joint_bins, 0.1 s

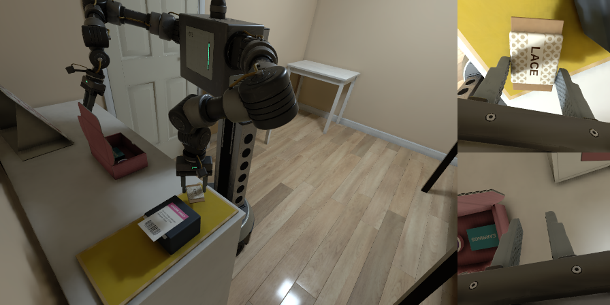R joints 104 31 -115 117 -61 -21 -18, 552 -196 975, 42 8 -90, 18 -98 0, 30. L joints 93 57 -122 131 -66 -18 41, 351 359 865, 0 0 -100, 88 -47 0, 56. Torso joints 769. Base. Camera 639 868 1407, -53 -64 -55, -80 59 9

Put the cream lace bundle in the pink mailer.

128 128 128 128 128 128 128 69 128 127 128 129 128 128 129 125 128 128 128 128
